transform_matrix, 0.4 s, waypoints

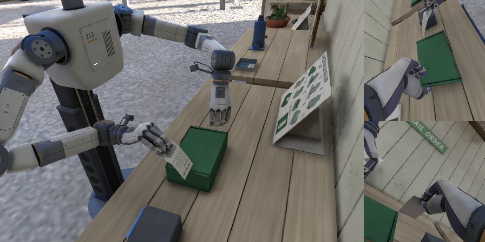R 484 -203 195, 85 3 -53, 53 2 85, 0, tips 15 42 123, 20 52 126, 5 54 125, -12 50 121, -28 50 110. L 551 51 149, -16 16 -98, -32 93 20, 34, tips 15 -22 124, 21 -72 125, 4 -72 126, -13 -72 122, -28 -74 109. Base. Camera 793 -682 688, -38 72 -58, 91 41 -7
right matrix: -0.039 0.533 0.845 0.484 0.999 0.022 0.032 -0.203 -0.001 0.846 -0.534 0.195; gripper: 0.000; thumb: 0.015 0.042 0.123; index: 0.020 0.052 0.126; middle: 0.005 0.054 0.125; ring: -0.012 0.050 0.121; little: -0.028 0.050 0.110
left matrix: -0.935 -0.320 -0.156 0.551 -0.343 0.926 0.158 0.051 0.094 0.201 -0.975 0.149; gripper: 0.034; thumb: 0.015 -0.022 0.124; index: 0.021 -0.072 0.125; middle: 0.004 -0.072 0.126; ring: -0.013 -0.072 0.122; little: -0.028 -0.074 0.109
base: 0.000 0.000 0.000

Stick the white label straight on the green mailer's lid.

right matrix: -0.036 0.534 0.845 0.505 0.999 0.020 0.029 -0.093 -0.001 0.846 -0.534 0.185; thumb: 0.016 0.055 0.118; index: 0.020 0.042 0.122; middle: 0.005 0.049 0.123; ring: -0.013 0.050 0.121
left matrix: -0.934 -0.320 -0.156 0.551 -0.343 0.926 0.157 0.051 0.094 0.201 -0.975 0.149; gripper: 0.035; middle: 0.005 -0.072 0.125
